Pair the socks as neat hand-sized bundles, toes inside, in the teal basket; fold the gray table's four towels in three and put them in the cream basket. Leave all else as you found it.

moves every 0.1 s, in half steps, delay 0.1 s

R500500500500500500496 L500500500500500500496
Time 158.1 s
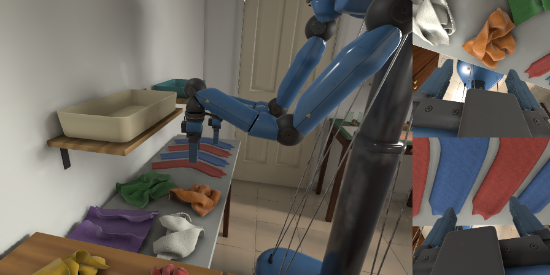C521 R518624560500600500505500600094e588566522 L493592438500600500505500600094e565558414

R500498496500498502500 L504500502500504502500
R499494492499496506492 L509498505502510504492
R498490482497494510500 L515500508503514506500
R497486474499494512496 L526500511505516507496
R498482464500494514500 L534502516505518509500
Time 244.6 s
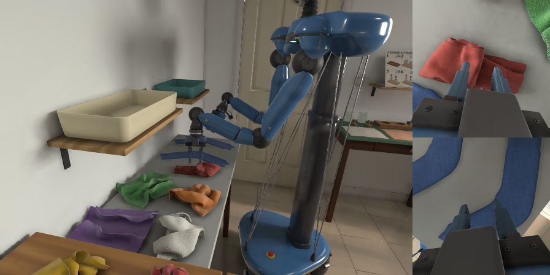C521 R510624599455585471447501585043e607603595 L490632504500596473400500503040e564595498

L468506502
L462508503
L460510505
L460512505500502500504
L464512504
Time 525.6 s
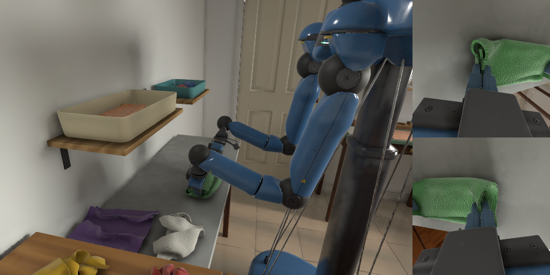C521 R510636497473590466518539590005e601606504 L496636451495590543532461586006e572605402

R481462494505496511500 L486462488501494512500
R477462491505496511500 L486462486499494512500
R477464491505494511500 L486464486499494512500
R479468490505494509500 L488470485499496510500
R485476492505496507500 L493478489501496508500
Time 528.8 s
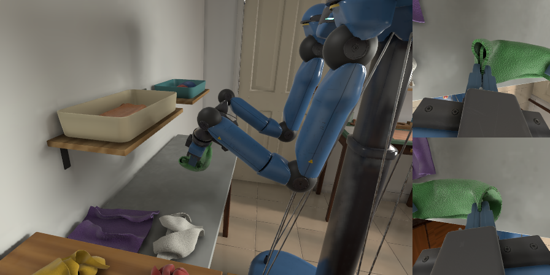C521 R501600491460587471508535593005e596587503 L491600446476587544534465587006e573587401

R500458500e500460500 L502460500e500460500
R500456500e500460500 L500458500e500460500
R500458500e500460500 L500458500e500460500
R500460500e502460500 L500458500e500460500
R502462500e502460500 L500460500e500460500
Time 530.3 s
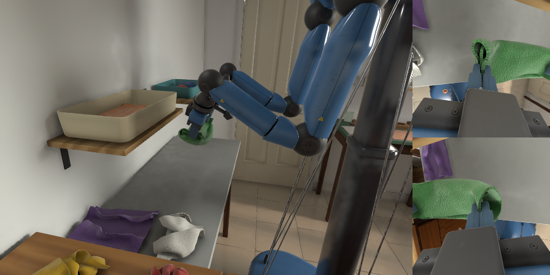C521 R501576491460587471508535593005e597560503 L491576446476587544534465587006e574560400

R498498500
hold
R500492500500500504500 L500492500500500502500
R500484498503500506500 L500484498501500506500
R499470494503500508500 L497470494501500510500
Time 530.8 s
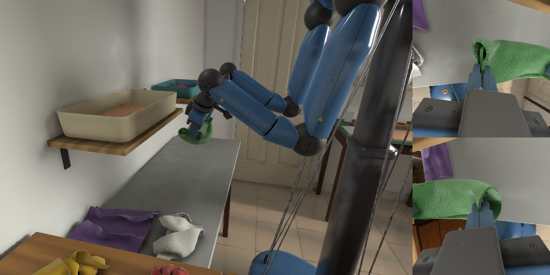C521 R501573491457586472507534594005e597560503 L491573445474586544535465587006e574560400

R497456490503500512500 L497456490501500512500
R495446489504500514500 L497446488502500514500
R495442489506500513500 L494442487502498516500
R495442489506500515500 L495442489502498516500
R495442489504500518500 L495444491502500516500
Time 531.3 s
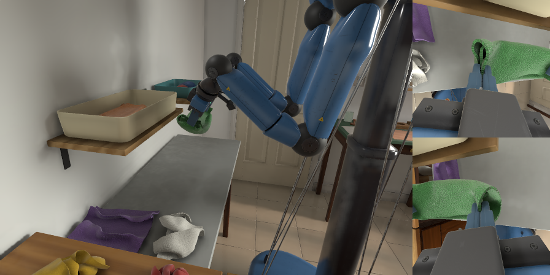C521 R500558488446581476503531595005e595559502 L489558442461580546538469587006e574560400

R495442491504500518500 L495442491502500518500
R495440491506500519500 L495440493502500520500
R495440491506500519500 L495440491502500520500
R495440491506500517500 L495442491502498518490
R493442489504500514500 L493444489502498514500
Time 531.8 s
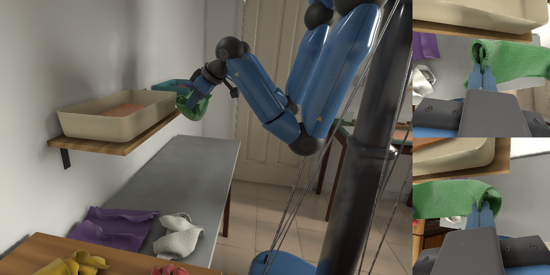C521 R498543486434572480499526596005e592559501 L488544440449572547542474587005e571559400

R490446487503500510500 L490444487501500510500
R484446486503500506500 L484446486503500506500
R474446485500500504500 L472446485502500504500
R464454484500500504500 L464454484500502504500
R458464485 L460464485
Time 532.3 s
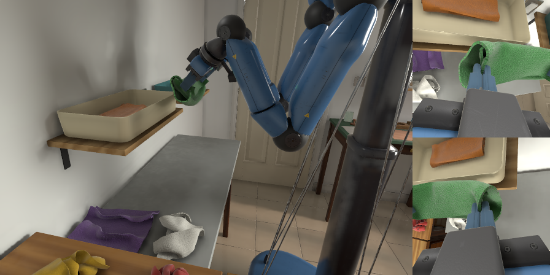C521 R493529482429568481498525597005e579555498 L482529436445568548544475586005e558556401

R458476485 L458476487
R456488487500498498500 L456488487500500498500
R452494488500498496500 L452494488498500496500
R448496490499500494500 L448496488497500494500
R444498491499500494500 L444498491497500492500
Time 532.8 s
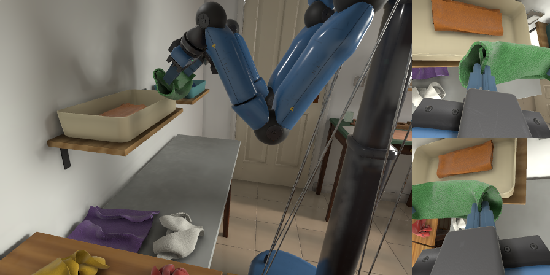C521 R478526478432571480499526597005e566549496 L467526432448571547543474587005e545550401

R442500491499500492500 L442500491497500492500
R444500491499500492500 L442500489499500492500
R446500490497500492500 L444500489499500492500
R444504489497500492500 L446504488497500492500
R444508489499500490500 L444510489497500492500
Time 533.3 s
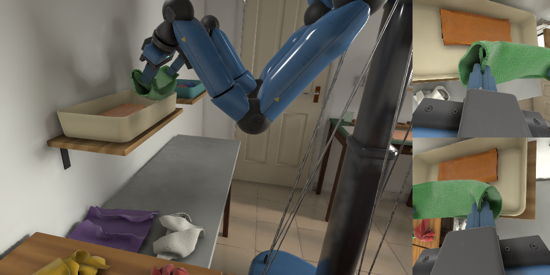C521 R463526475438575479501527596005e554540495 L453526429453576546541472587005e532543400

R446514488499500490500 L446514488497498490500
R452518490497500490500 L452518490497498488500
R463528492497500488500 L463526490497500488500
R475538495498500484500 L473536493496500486500
R485546496498500482500 L485546496494498485500
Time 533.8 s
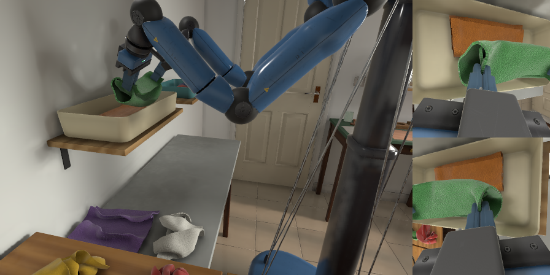C521 R451535473449583477505529596005e546533494 L440535427464583543537470588005e525536399

R494550497498502484500 L496550497492498485500
R500550500500502484500 L500550498494498485500
R504546500500502484500 L502546500494498485500
R504536500498502486500 L504538500494498487500
R502528500499500490500 L504528500495498491500
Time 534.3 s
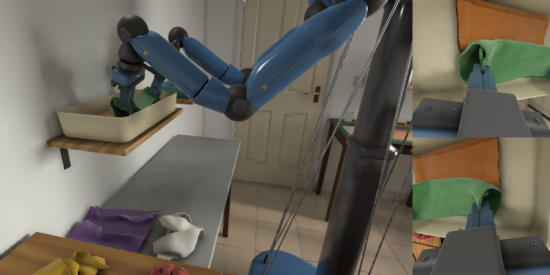C521 R450547472461589477510529595005e544531494 L440547427474589538532471590005e524535400

R502516500499500494500 L502516500497500494500
L502504500500500498500
hold
hold
hold
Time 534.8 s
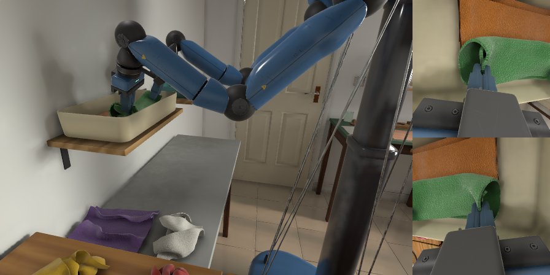C521 R451549472463590476511529595005e544531494 L440549426476590537531471590005e524535400

hold
R502504502502502498500 L500504500498498498500
R502510502502502496500 L502510498498498496500
R504516502502502496500 L504516498498498496500
R506520501502502496500 L503520496498498496500
R506522501502502496500 L503522496496500497500
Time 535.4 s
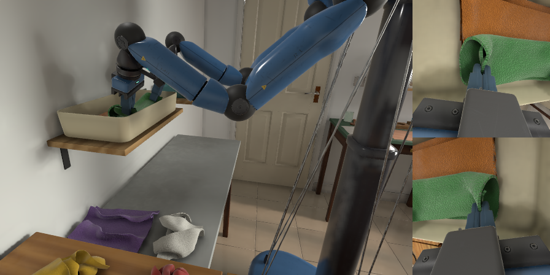C521 R451552473465591478513528595005e544531494 L441552426478591535530472591005e524536401

R506520503502502496500 L505522495
R504518503502500496500 L503518496498498498500
R504512503 L502510496498498498500
R502504502502502498500 L502504498
L502500498498500498500
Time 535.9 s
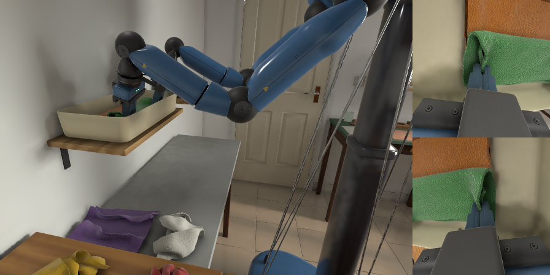C521 R452556473468592479514527595005e545532494 L441556425480592533529473592005e525537401

R500500502
hold
R502500502500500500510 L500500500500500500510
R502498504500500500507 L500498498500500500507
R501498506502500500519 L500498496498500500519
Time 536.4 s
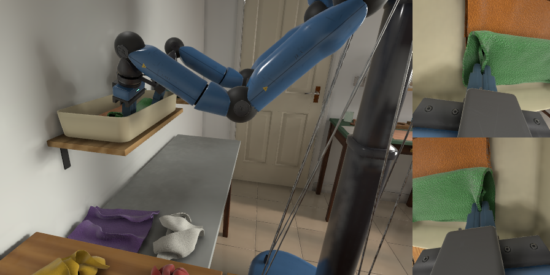C521 R452556473468592479514527595009e545532494 L441556425481592533529473592005e525536401

R501498506 L499498494
R503498506502500500524 L499498494498500500521
R503498508 L499498492498498502500
R503498510502502500528 L499498490498498502513
R503496512504502500500 L499496488496500500500
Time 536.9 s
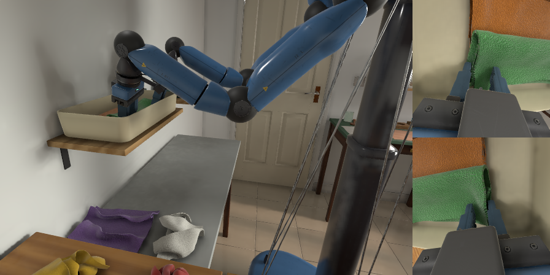C521 R453556476468593481515525596040e545532495 L441556422479593531528475593041e525536400

R504494514504500502505 L496492486496500502504
R504490514504500502500 L496490484496498502500
R504486516504502502500 L498488484497498504500
R503478512504502503500 L499480490499500506500
R505474507505500507500 L501474494499500508500
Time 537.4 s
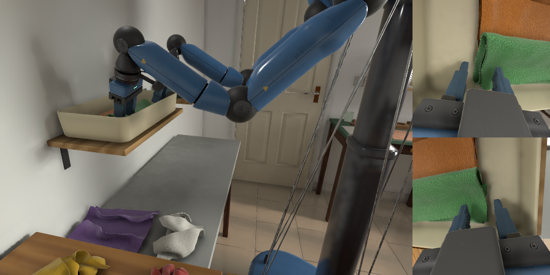C521 R454553479466593485515521597044e545532495 L440553419476593529528478593045e525536399

R505468505503500510500 L503466496501498510500
R507464505503500510500 L505464495501498510500
R507462505503502510500 L505462495501500510500
R508464503505502511500 L506464497501500512500
R514464500506500513500 L512464499500500514500
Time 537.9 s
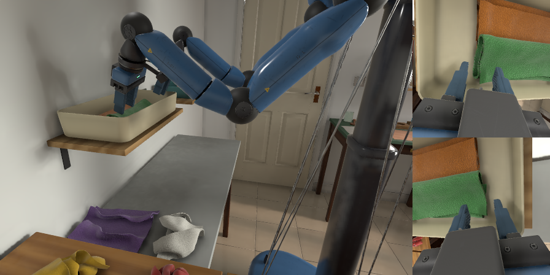C521 R456542481456589489514519597044e547534495 L441542418465589529530481594045e526537399

R520464498506500515500 L520464498500498516500
R528464497508502517500 L528466497502498518500
R532468496508502517500 L532468496502498518500
R528474495506502513500 L528474497500498514500
R520482496503502510500 L520482498499500510500
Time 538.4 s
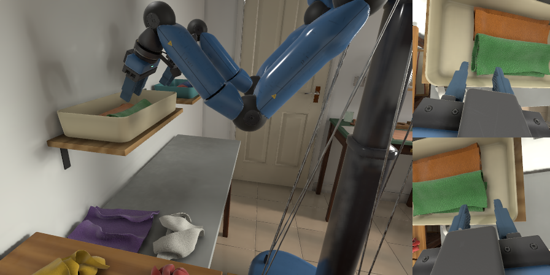C521 R463534479443582495512515598044e553540492 L449534417451582529531486594045e532542398

R508492499 L508492499
L500500500500500502500
hold
hold
R511498493502500502500 L511498495500500502500
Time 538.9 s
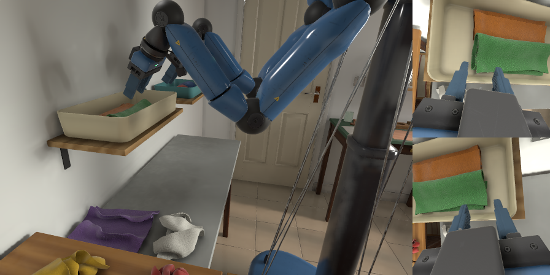C521 R463533479442582495513514598044e554540492 L449533417450581529531486594045e533543398

R524498485503500506500 L527498489499498506500
R541500473503500508500 L544498479499498510500
R554500463505502509500 L555498471499498510500
R561500454505502511500 L562500466499496510500
R561500452505502509500 L564502464497496510500
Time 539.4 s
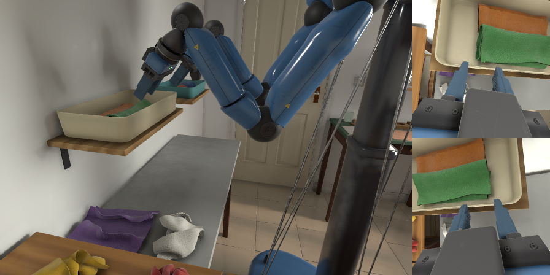C521 R475533471436577499512512599044e564547488 L461533411442577527530489595045e545550396

R553504453503502508500 L556504465497496508500
R547508452 L548508468497498506500
R540518447500500498500 L540520467498498500500
R533532444499500494500 L536532467497498492500
R529542440499500490500 L532542466495498491500
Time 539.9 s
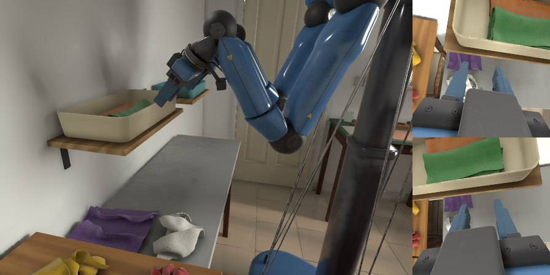C521 R488539455435576500513511598044e574551482 L475539400440577523528493596045e558556393

R527548440499500488500 L528548466495498491500
R524548445497500488500 L523548471495498489500
R518550449494498487500 L515548476494498487500
R517552454494498483500 L510552481494498485500
R515554456494498481500 L508556481492498483500
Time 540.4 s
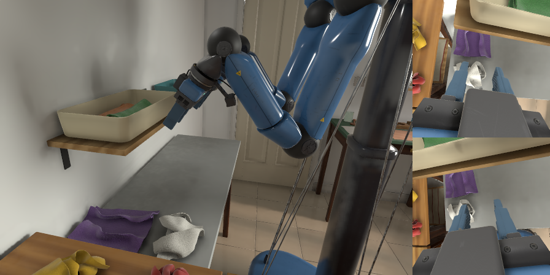C521 R494553441447585497514512598044e578551479 L480553393450585518525495597045e566558393

R513554456491498479500 L508554483492498483500
R512550462491498479500 L508550485494498483500
R511538473494498485500 L507538489494498487500
R508524481495500489500 L503524494495500491500
R505510491 L502512498
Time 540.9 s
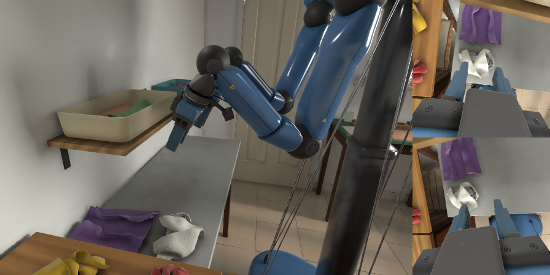C521 R496564433460591492516516597044e576550477 L481564390461591513524497597045e567559393

R502502500
hold
hold
hold
R500500500
R500506500e500506500 L500506500e500506500
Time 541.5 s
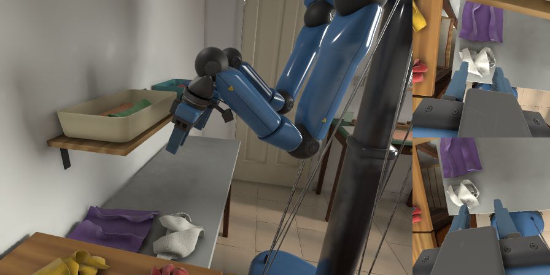C521 R496564433460591491516516597044e576550477 L481564390461591512524497597045e567559393

R500516500e500516500 L500516500e500518500
R500528500e498530500 L502528500e498530500
R500538500e500538500 L500538500e498538500
R500548500e502542502 L500546500e502542500
R500552500e504544503 L500552500e506542501
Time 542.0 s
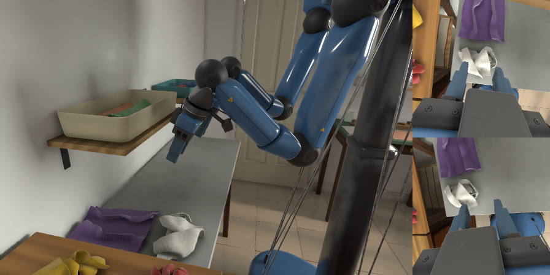C521 R496573433460591491516516597044e577559478 L481573390461591512524497597045e568567393

R500546500e502542502 L500546500e504542502
R502540500e500540500 L502538500e500540500
R502538500e500540500 L502538500e500540500
R500540500e500540500 L500540500e500540500
R500538500e498540500 L500538500e498540500
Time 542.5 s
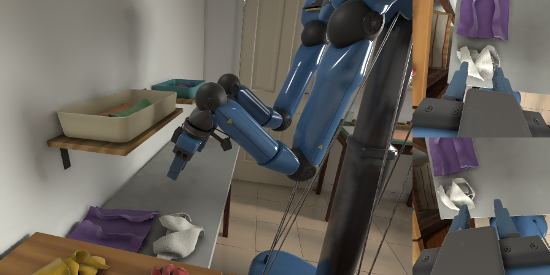C521 R496586433460591491516516597044e577570478 L481586390461591512524497597045e568578394

R500538500e498540500 L500538500e498540500
R500538500e500540500 L500538500e498540500
R500538500e500540500 L500538500e498540500
R500540500e500540500 L500540500e500540500
R500538500e500540500 L500538500e498540500
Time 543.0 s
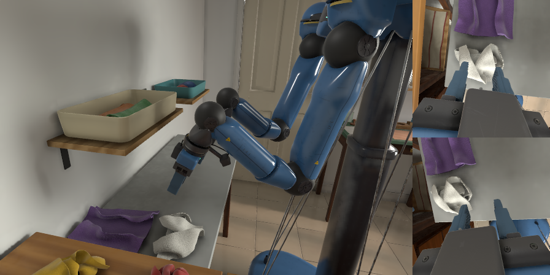C521 R496597433460591491516516597044e577581478 L481597390461591512524497597045e568590393

R500538500e500540500 L500540500e500540500
R500540500e500540500 L500540500e500540500
R502538500e500540500 L502538500e498540500
R502530502e498538498 L502530500e494540499
R500518500e496528497 L500518500e492530499
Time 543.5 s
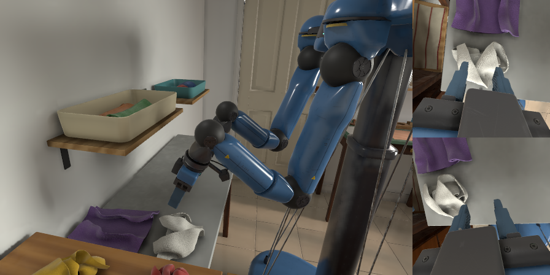C521 R496606433460591491516516597044e577593478 L481607390461591512524497597045e568601393

R500508500
hold
hold
L502502502
hold
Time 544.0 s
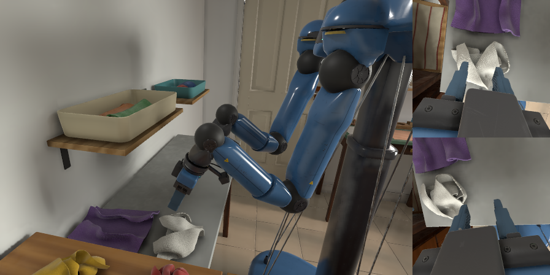C521 R496607433460591491516516597044e576594477 L481607390461591512524497597045e567602393

R500500500502498500500
R500500502504494502500 L500502498498506500500
R502502504506490501500 L500502498494514501500
R505504505508488501500 L498504498490520501500
R505504509510486503500 L496506498490522501500
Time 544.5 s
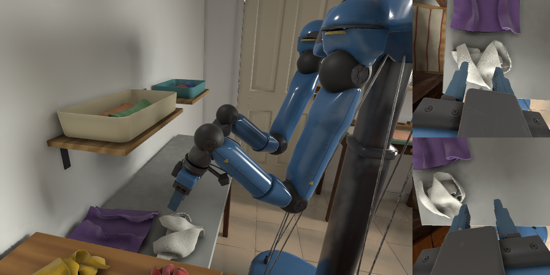C521 R497608434460591493508511599044e577594478 L481608390462592512535502594045e567602393

R507506511510484503500 L494508497490524503500
R508508513510482503500 L493508495488526503503
R508508513513482505500 L495510495486528502500
R510508515513482505500 L493512495486530502500
R512510517512480503500 L491512495486530504500
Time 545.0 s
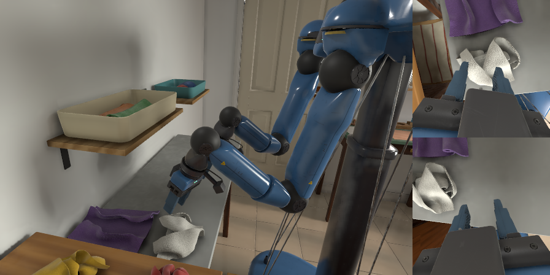C521 R499610438457590496490499599044e580596480 L479611388463592511558514580047e566602393

R512510517514480502500 L491512493486532504504
R510510517515480504500 L491512493484532504500
R510510517515480504500 L491514493484532502500
R512510517515480504500 L491514493484534502500
R512510517515480504500 L491512493484534504500
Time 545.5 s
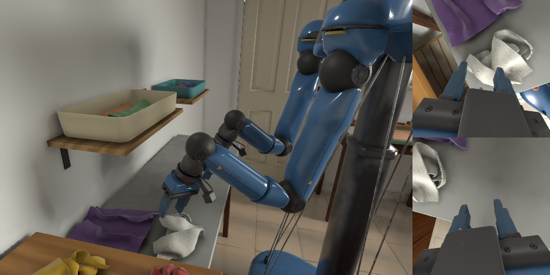C521 R502613442455589500473487595044e585599483 L477615387464593510578524558049e565602393

R510510515512482503500 L491512493486532504500
R510510513512482503500 L493512495486530504500
R507508511512482503500 L493512495486530502500
R507508509510482501500 L494512497486530500503
R507508507508480499500 L493510495488532499500
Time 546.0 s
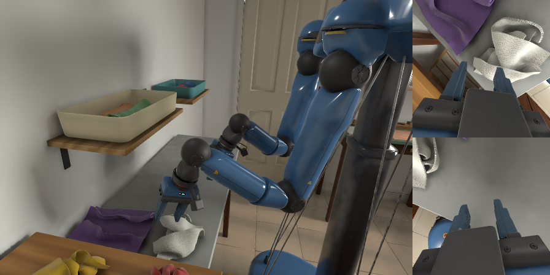C521 R504615445453588502457475587044e589601486 L474618385465593508590532528049e564602393

R509510507506480497500 L495512495488532499500
R511510507506482497500 L497510494488530497500
R511510507508482497500 L498510496488532497500
R509508507508480497500 L496510497488532497500
R509510507505480495500 L495512495488532497500
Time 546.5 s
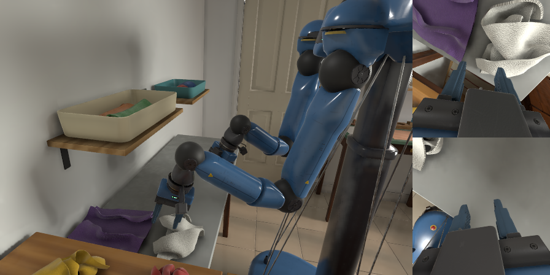C521 R507618447455589498439471574044e592602488 L473621383469595507595531492052e562601392

R509510507505482495500 L495512495488532497500
R509510507508482497500 L495510495488532497500
R509510505508482497500 L496510497488532497500
R508508503506482497500 L496510497486532500500
R506508503506482497500 L496510497488532499500
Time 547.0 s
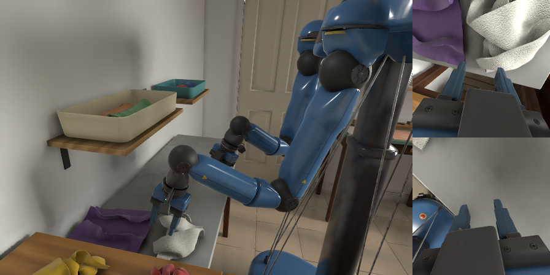C521 R509621449459591496427469561044e594602490 L472624382473596505589527462052e560600392

R507508505506482497500 L498510496488532497503
R506510503506482497500 L496510497488530497500
R504508502506484497497 L496512497488530497500
R504506502506484497497 L496510498489528495500
R504506502506484497497 L498510500491526491500
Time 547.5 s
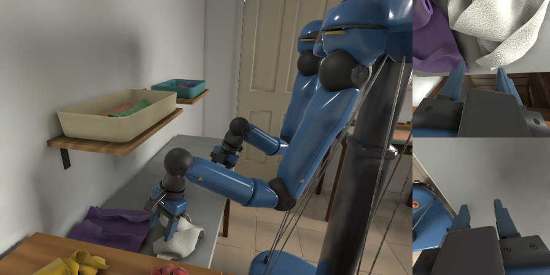C521 R511623449462592495417468545041e594602491 L471628381478598501573517434055e558600392

R502506500505484495500 L498512500490528487500
R502506498505484495500 L498512500492528483500
R502506498506482497500 L498512498491526479500
R502506498506482497500 L500512498491528477500
R502506498504484498500 L500512500493528479500
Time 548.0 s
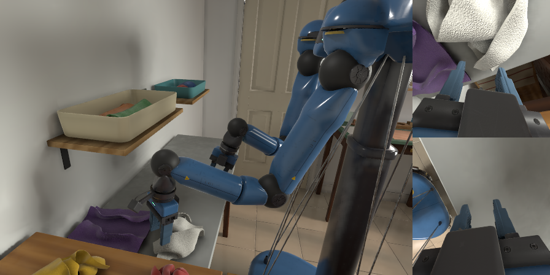C521 R511625449466594494409469529041e593602491 L470632381496600496553499415055e549596392

R502506498504484498500 L498510500494524481500
R502506498504486498500 L498508500492522483500
R502504498504488498500 L498506500494518487500
R502502500502492498500 L500506500497512490500
R500500500502496498500 L500504498497508494500
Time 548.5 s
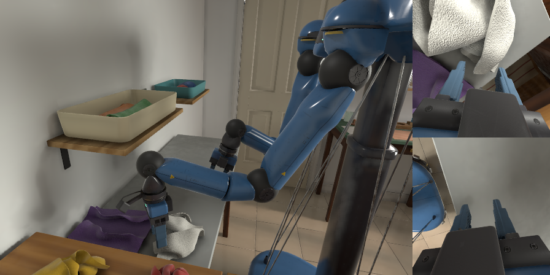C521 R511626448469595493406470518041e593602491 L470634381508599491538489408055e543593393

L500500498498504496500
L500498500
hold
hold
L498504502492502499493
L495508505486504500486
